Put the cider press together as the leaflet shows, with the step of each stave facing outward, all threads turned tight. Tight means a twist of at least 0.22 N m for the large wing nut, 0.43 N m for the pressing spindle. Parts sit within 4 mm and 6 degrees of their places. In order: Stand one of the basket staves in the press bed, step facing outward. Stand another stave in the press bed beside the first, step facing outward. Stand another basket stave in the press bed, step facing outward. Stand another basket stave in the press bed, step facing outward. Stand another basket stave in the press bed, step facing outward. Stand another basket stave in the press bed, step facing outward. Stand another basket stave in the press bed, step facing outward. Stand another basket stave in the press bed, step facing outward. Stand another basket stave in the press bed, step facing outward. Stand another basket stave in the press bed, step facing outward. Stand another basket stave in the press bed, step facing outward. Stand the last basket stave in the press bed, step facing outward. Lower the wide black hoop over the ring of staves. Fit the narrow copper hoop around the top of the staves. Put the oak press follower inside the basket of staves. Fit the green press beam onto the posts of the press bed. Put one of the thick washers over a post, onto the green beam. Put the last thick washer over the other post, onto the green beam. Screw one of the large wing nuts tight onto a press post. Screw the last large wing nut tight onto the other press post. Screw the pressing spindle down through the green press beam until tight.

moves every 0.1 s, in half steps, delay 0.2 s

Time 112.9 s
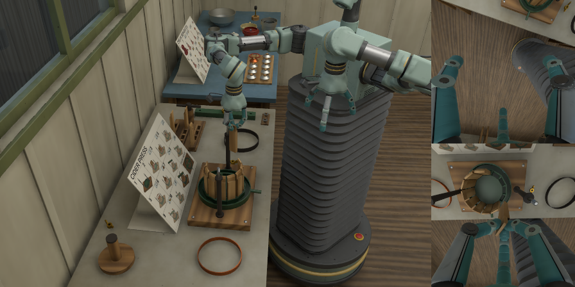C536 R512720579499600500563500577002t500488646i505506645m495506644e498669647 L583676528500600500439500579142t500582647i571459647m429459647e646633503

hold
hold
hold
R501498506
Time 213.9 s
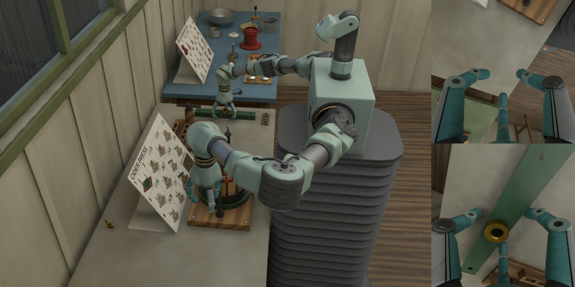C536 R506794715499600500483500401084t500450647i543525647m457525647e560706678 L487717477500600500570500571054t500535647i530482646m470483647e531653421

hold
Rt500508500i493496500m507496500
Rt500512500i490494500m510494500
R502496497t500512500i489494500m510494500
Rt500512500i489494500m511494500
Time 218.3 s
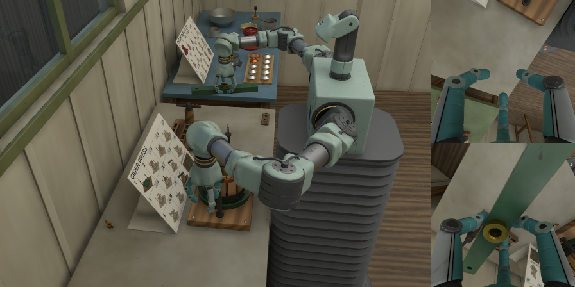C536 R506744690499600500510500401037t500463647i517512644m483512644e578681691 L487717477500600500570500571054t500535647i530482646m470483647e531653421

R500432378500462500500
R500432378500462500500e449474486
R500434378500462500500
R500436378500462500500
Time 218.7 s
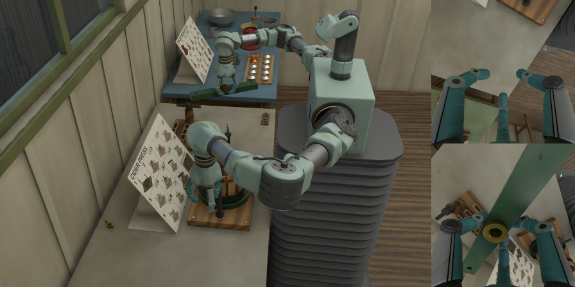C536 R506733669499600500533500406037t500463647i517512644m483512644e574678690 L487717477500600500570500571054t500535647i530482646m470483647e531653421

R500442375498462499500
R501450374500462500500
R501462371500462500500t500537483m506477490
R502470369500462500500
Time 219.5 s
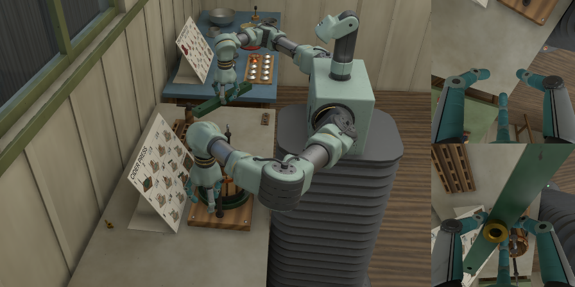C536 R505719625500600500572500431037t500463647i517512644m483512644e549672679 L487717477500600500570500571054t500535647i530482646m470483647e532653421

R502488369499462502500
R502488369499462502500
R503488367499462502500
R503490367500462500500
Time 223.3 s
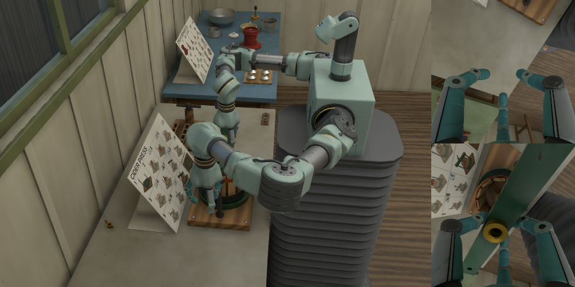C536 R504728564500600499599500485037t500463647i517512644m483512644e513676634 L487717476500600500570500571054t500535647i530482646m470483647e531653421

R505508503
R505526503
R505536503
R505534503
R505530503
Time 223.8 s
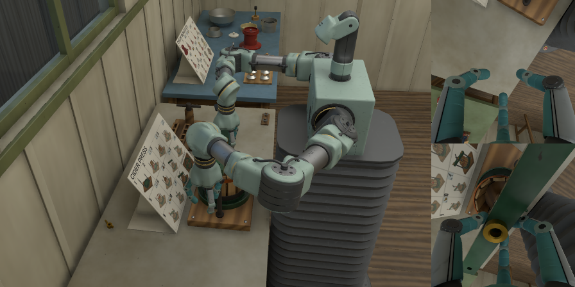C536 R505732564500600499599500485037t500463647i517512644m483512644e514677634 L487717476500600500570500571054t500535647i530482646m470483647e531653421

R505522503
R505510503
hold
hold
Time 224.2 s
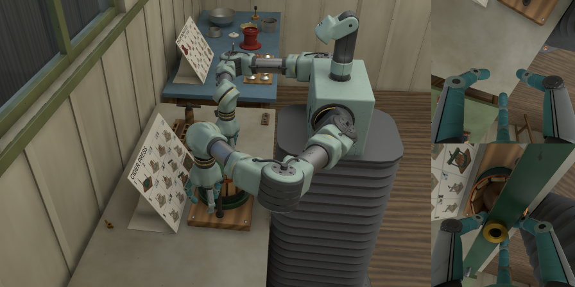C536 R505738564500600499599500485037t500463647i517512644m483512644e514682634 L487717476500600500570500571054t500535647i530482646m470483647e531653421

R502502504t500529488i493484493m507484494
Rt500510497i498495498m502495498
Rt500499500i501500500m499500500
R503496502t500498500i502500500m498501500
R503478502t500497500i504501500m497501500
R503454502t500497500i505501500m496501500
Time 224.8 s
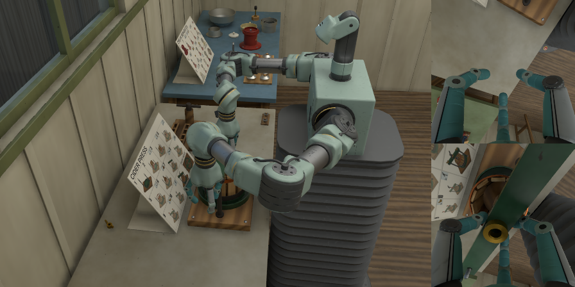C536 R505738564500600499599500485038t500462647i517513644m483513644e514683634 L487717476500600500570500571054t500535647i530482646m470483647e531653421

R502434501t500490500i519508502m481508502
R503424502t500493500i522509502m478509502e497456498
R504424501t500498500i516507502m484507502
R504430501t500504500i506502501m495502501
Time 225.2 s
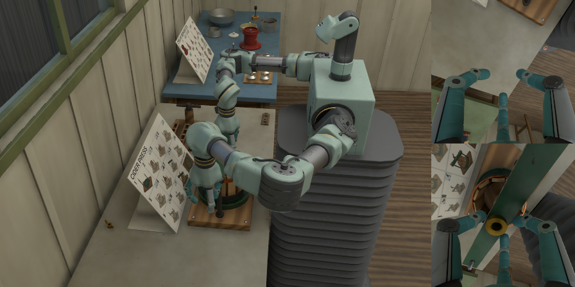C536 R505732564500600499599500484052t500456647i524516645m476516645e514678634 L487717476500600500570500571054t500535647i530482646m470483647e531653421

R503452502
R502474501i499499500
hold
hold
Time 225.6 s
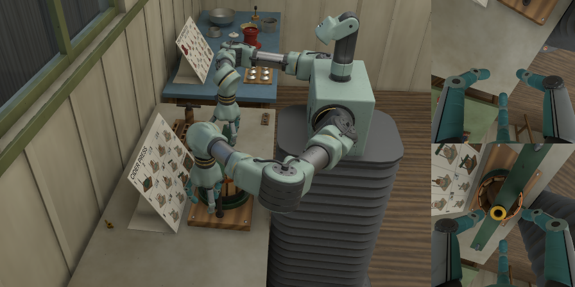C536 R505720564499600499599500484073t500455647i539522647m462522647e513671634 L487717476500600500570500571054t500535647i530482646m470483647e532653421

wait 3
Rt500498500i501501500m498501500
Rt500489502i509506502m490505502
Rt500477503i521512502m479512502
Rt500472501i528516500m472516500
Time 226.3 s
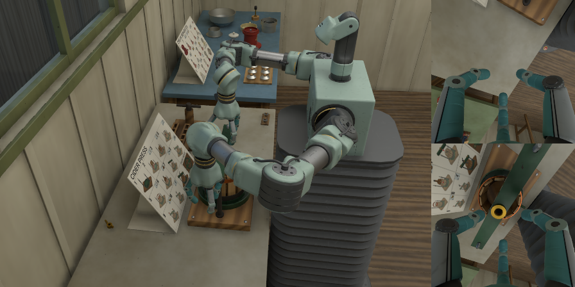C536 R505719564500600499599500484074t500455647i539522647m461523647e513670633 L487717476500600500570500571054t500535647i530482646m470483647e531653421

R503498502t500475498i523513498m477514498
Rt500484497
Rm495503498
Ri502501499
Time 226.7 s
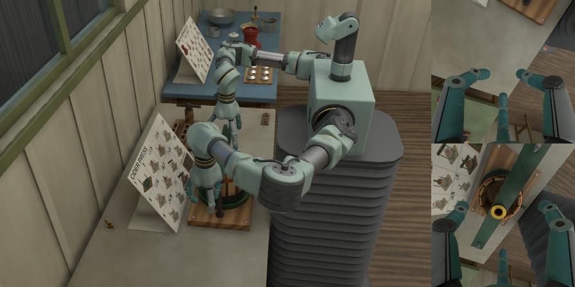C536 R505720564500600499599500484140t500423648i568539648m432539648e513670633 L487717476500600500570500571054t500535647i530482646m470483647e531653421

hold
R509498519500508500500t500512500i493496500m507496500 L501496491
R520498548500522500500t500513500i490494500m510494500 L499496470
R533500582500540500500t500511500i491495500m510494500 L498496444
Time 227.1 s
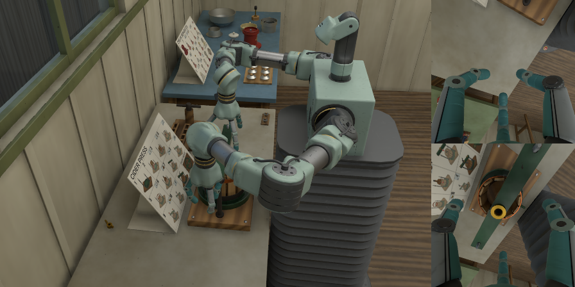C536 R505720564500600499599500484142t500418647i570541647m430541647e513670634 L487717476500600500570500571054t500535647i530482646m470483647e531653421

R543500606500552500500t500507499i491495499m509495499 L494496425
R549500618500560500500t500505500i491495500m509495500 L496498419
R550498623500562500500t500505500i491495500m510494500 L494496425498498499500
R550500623500562500500t500505500i490494500m510494500 L496498443
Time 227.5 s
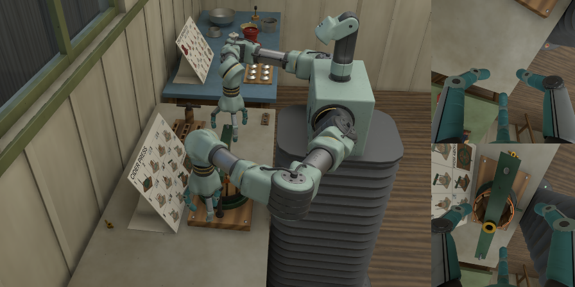C536 R510720578500600499592500461116t500434647i557533647m443533647e518672645 L486717466500600501570500571054t500535647i530482646m470483647e536655418

R550500623501562498500t500507500i491495500m510494500 L497496469
R548510622501562498500t500508500i490495500m510494500
R546524618501562498500t500508500i490494499m510494497
R545544613500562500500t500508500i490494495m510494493
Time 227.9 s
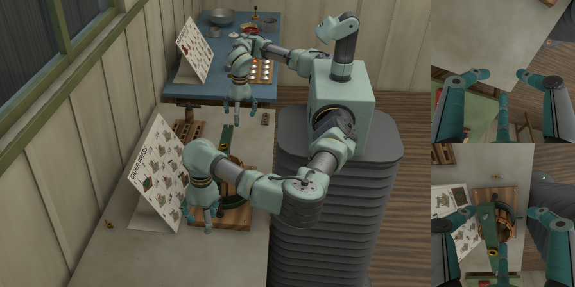C536 R519720600499600499571500429093t500441647i546527647m455526647e533675665 L485717457500600500570500572054t500535647i530482646m470483647e541658414

R546556608500560500500t500508499i490494490m510494489 L503498502
R546564605501560498500t500508500i489494487m511494489
R544564604501562498500t500512493i491495490m504498494
R543566606501562498500t500512490i496498495m503498496
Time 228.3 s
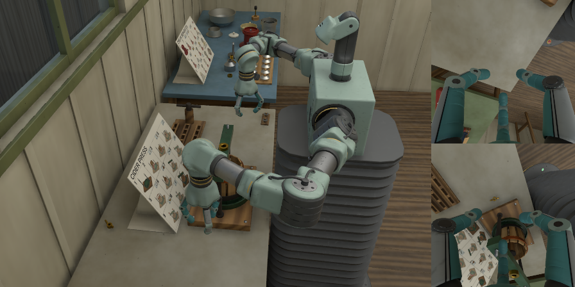C536 R526728620499600499540500408065t500451646i532519640m469518638e553681681 L485717457500600500570500572054t500535647i530482646m470483647e541658414

R543564606502562501500t500512488i498499499m502499499
R543566606502560501500t500510495i496498499m503498498
R544566604502562501500t500509500i489493494m511494494
R542566603500562500500t500497502i501500500m501500500
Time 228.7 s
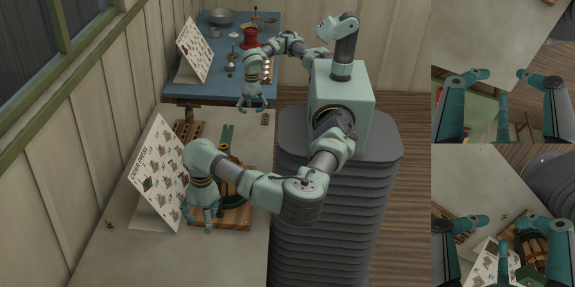C536 R534740638500600500503500400046t500467635i526515633m474515633e577685690 L485717457500600500570500572054t500535647i530482646m470483647e541658414

R542564603500562500500t500498497i504502502m498501502
R542564603500560500500t500500496i504502502m497502502
R543564606502562501500t500506496i492496496m508495496
R543566606502562501500t500499500i501501500m498501500
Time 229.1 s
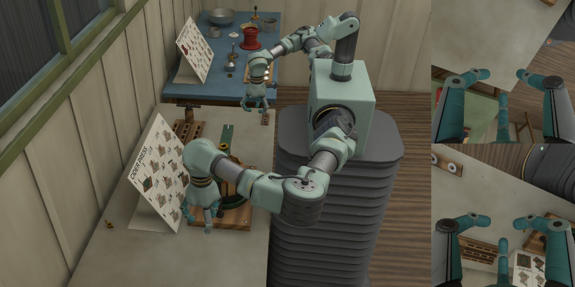C536 R541752657500600500466500406042t500469634i524514632m476514632e598682693 L485717457500600500570500572054t500535647i530482646m470483647e541658415

R544564604500562500500t500499500
R542564603500560500500
R542564603500562500500
R542566603502560501500
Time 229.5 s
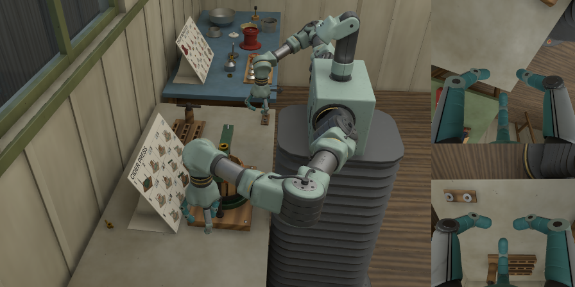C536 R548764675500600500433500426041t500470633i524514632m476514632e609676693 L485717457500600500570500572054t500535647i530482646m470483647e541658415

R541568602502560501500
R535574586502550501500
R525580562500536500500
R516570533500522500500
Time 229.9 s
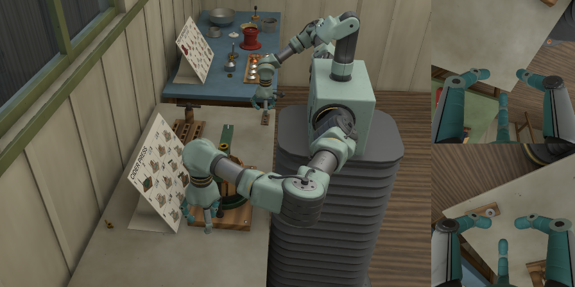C536 R555776693500600500411500455043t500470633i525515632m474515632e612675693 L485717457500600500570500572054t500535647i530482646m470483647e541658415

R508542513
hold
hold
hold
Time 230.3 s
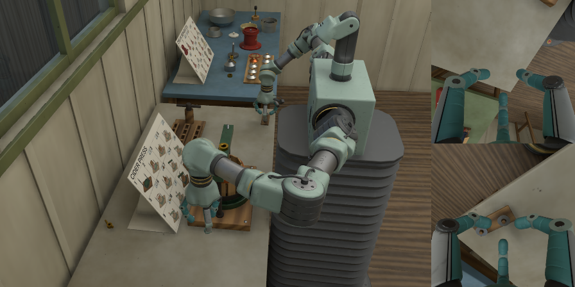C536 R558788700500600499406500467043t500470633i525515632m474515632e608680693 L485717457500600500570500572054t500535647i530482646m470483647e541658415

hold
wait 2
R500498497 L500498500
hold
hold
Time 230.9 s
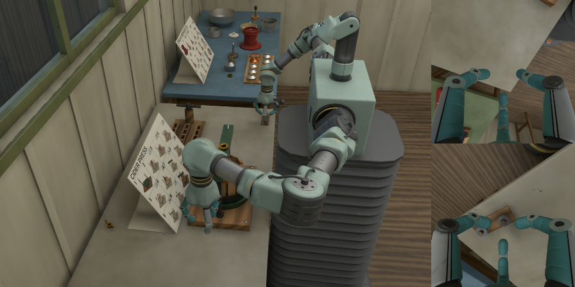C536 R558788700500600500406500467043t500470633i525515632m474515632e608680693 L485717457500600500570500572054t500535647i530482646m470483647e541658415

L503498500
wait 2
R501510498t500507500i496498501m504498501
R500522497
R500532497i496498500m504498500
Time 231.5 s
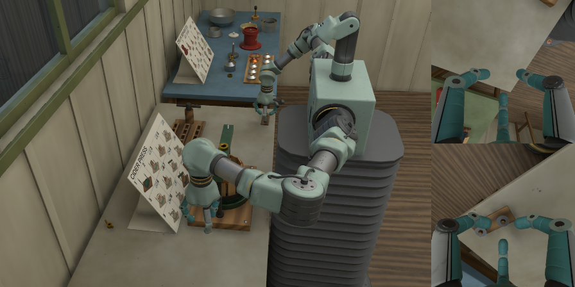C536 R558788699500600500406500467043t500470633i525515632m474515632e608680693 L485717457500600500570500572054t500535647i530482646m470483647e541658415

R500532500t500503500i496497500m505497500
R500522500t500502500i496497500m505497500
Rt500502500i496497500
Rt500503500i495497500m505497500
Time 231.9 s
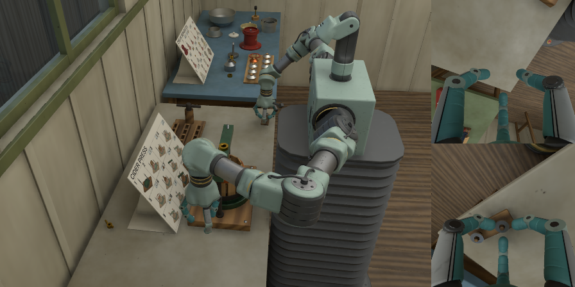C536 R557793699500600499406500467030t500478633i520512633m480512633e606683693 L485717457500600500570500572054t500535647i530482646m470483647e541658415

Rt500503500i495498500m505497500
Rt500504500i495498500m505497500
Rt500499499i499500499m501499499
Rt500501498i497498497m503498497
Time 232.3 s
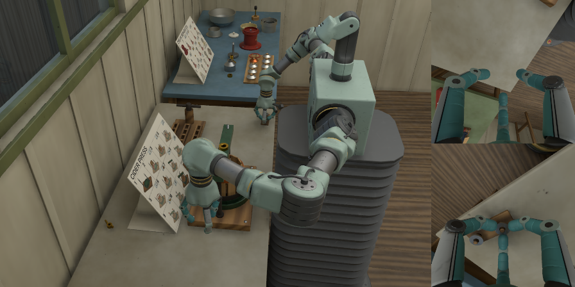C536 R557794699500600500406500467021t500480633i515509633m485509633e606684693 L485717457500600500570500572054t500535647i530482646m470483647e541658415

Rt500503498i496497496m505497496
Ri496497498
Rm504498498
hold
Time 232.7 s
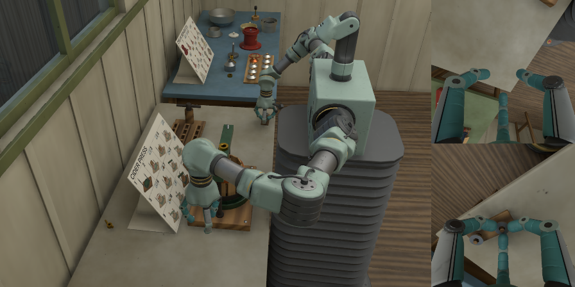C536 R557794699500600500406500467020t500480632i515509632m486508632e606684693 L485717457500600500570500572054t500535647i530482646m470483647e541658415

hold
R503492500m504497497
R503484500t500502499i497497498m503497498
R500478500502500501500
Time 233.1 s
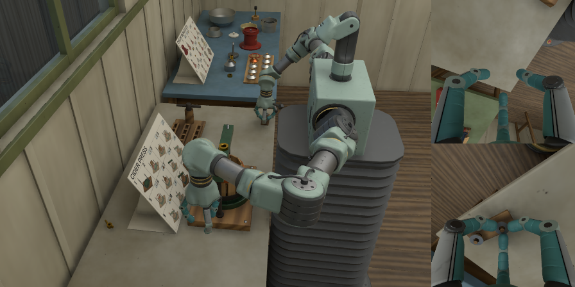C536 R557794699500600500406500467020t500480632i515509633m486509633e606684693 L485717457500600500570500572054t500535647i530482646m470483647e541658415

R500472500
R501456496t500503498
R498436489500498500500
R490416466500494500500
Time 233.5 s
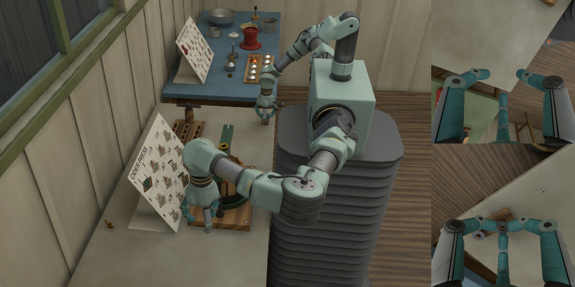C536 R557790699500600500406500467019t500480633i515508633m486508632e607682693 L485717457500600500570500572054t500535647i530482646m470483647e541658415

R480406442500488500500
R471410413500484500500
R465420397500480500500
R462430387500480500500
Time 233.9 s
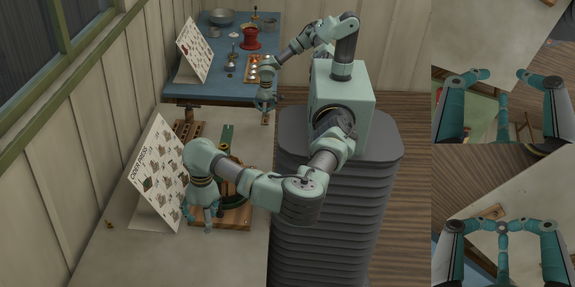C536 R555776693500600500407500463019t500480633i515508633m486508632e611676693 L485717457500600500570500572054t500535647i530482646m470483647e541658415

R460434386498478499500
R460436386498478499500
R462434387498478499500
R462434387500480500500
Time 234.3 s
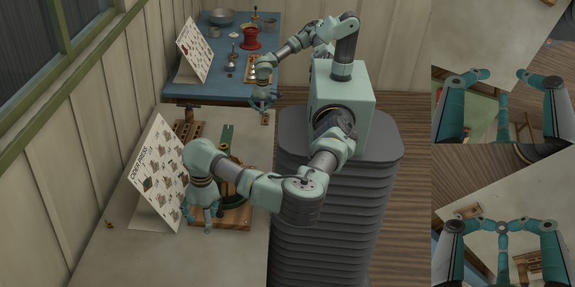C536 R548764673500600500413500452019t500480633i515508633m486508632e610675693 L485717457500600500570500572054t500535647i530482646m470483647e541658415

R462434387500480500500e418540498
R460434386500478500500
R460434386500478500500
R461434385500478500500
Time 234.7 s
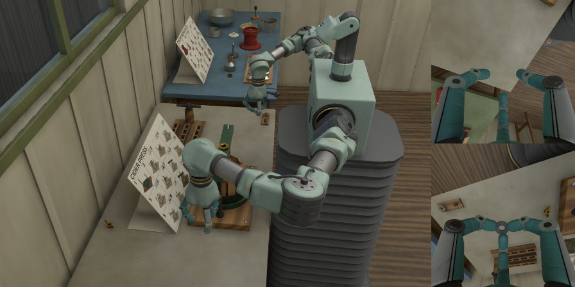C536 R541753653500600500419500441019t500480633i515508633m486508632e600682693 L485717457500600500570500572054t500535647i530482646m470483647e541658415

R463434386498480499500
R462434387498478499500m502496498
R462434387498478499500
R462434387500478500500
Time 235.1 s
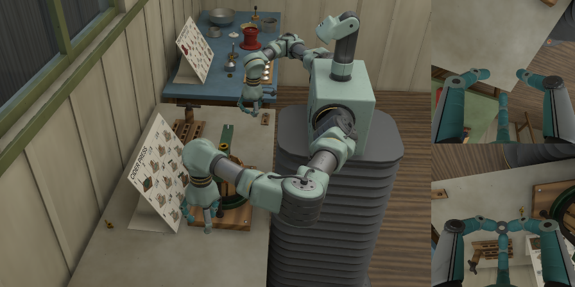C536 R533741633500600500428500431019t500480633i515508633m486508632e578688690 L485717457500600500570500572054t500535647i530482646m470483647e541658415

R463434386500480500500
R461438385500480500500e360470414
R461444385500480500500
R459458381500478500500
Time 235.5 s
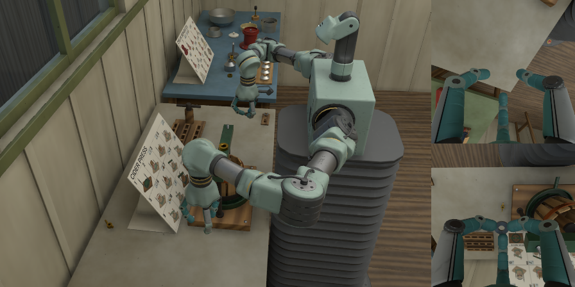C536 R526730613500600500438500422019t500480633i514508633m486508632e552688679 L485717457500600500570500572054t500535647i530482646m470483647e541658415

R459474378497478500500
R457488374497478500500
R457494374499478502500
R457496374499478502500
